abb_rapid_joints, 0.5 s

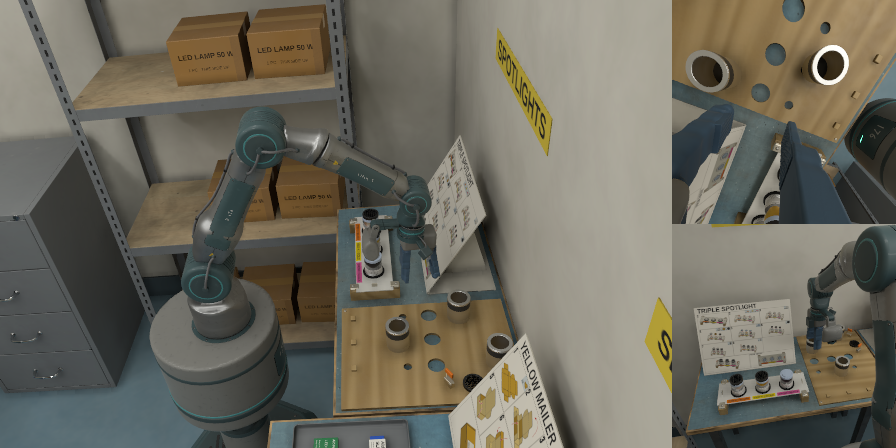R joints 1 23 104 0 58 -95, 532 -11 137, -8 1 -100, -99 -7 8, 61. Torso joints 101. Base. Camera 389 -1159 1183, -2 80 -60, 99 -5 -10
MoveAbsJ [1.4,23.1,103.5,0.3,58.1,-95.2], vmax, fine, tool0;
g_MoveTo 60.5;
Set_torso [101.3];
Set_base [0.0,0.0,0.0];

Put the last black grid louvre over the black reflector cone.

MoveAbsJ [13.2,30.7,91.0,0.7,63.0,-82.6], vmax, fine, tool0;
Set_base [0.0,-0.2,0.0];
